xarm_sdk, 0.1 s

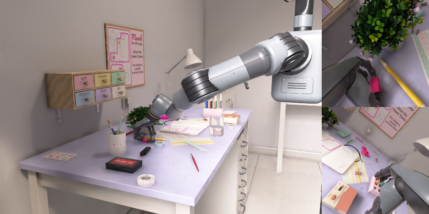R 408 -446 210, 0 0 -100, 100 0 0, 96, tips 17 -13 122, 29 106 124, 6 107 125, -18 107 121. L 658 176 -1, 0 0 -100, -100 -3 0, 18, tips 17 -22 108, 26 -68 108, 6 -44 73, -13 -40 65. Base. Camera -32 1160 376, 51 -84 -17, -86 -52 -2
right.set_servo_cartesian([408.3, -445.7, 209.8, -180.0, 0.0, 90.1])
right.set_gripper_position(850)
right.move_thumb(16.8, -12.7, 121.9)
right.move_index(29.1, 105.9, 123.5)
right.move_middle(5.6, 107.0, 124.6)
right.move_ring(-18.0, 106.8, 121.1)
left.set_servo_cartesian([657.9, 176.2, -0.9, -179.8, 0.0, -88.2])
left.set_gripper_position(156)
left.move_thumb(17.4, -21.6, 107.6)
left.move_index(25.9, -67.8, 108.4)
left.move_middle(5.6, -43.7, 72.9)
left.move_ring(-13.2, -40.3, 64.7)
base.move(0.0, 0.0, 0.0)

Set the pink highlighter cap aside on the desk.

right.set_servo_cartesian([408.2, -445.7, 209.9, -180.0, 0.0, 90.0])
left.set_servo_cartesian([658.4, 176.6, 9.1, -179.7, 0.0, -88.2])
left.set_gripper_position(18)
left.move_thumb(18.2, -28.6, 105.6)
left.move_index(25.9, -60.8, 106.0)
left.move_middle(5.6, -43.7, 70.1)
left.move_ring(-13.2, -40.3, 61.8)
